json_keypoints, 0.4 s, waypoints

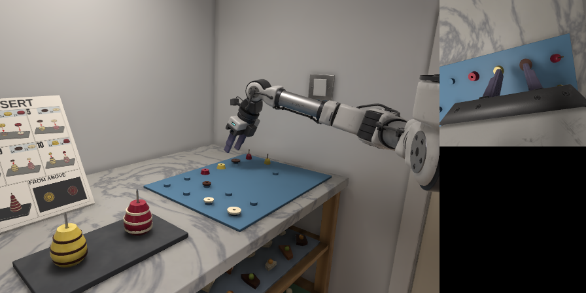R 895 -231 75, 43 3 -90, 5 -100 -1, 44. Base. Camera 174 530 352, 70 -67 -25, -69 -72 2
{"arm": {"points": [843.4, -235.1, 182.7, 893.7, -199.2, 74.9, 897.2, -263.1, 74.3]}, "base": [0.0, 0.0, 0.000]}

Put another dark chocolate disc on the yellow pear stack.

{"arm": {"points": [855.6, -265.2, 151.7, 906.3, -229.7, 44.1, 909.7, -293.7, 43.6]}}
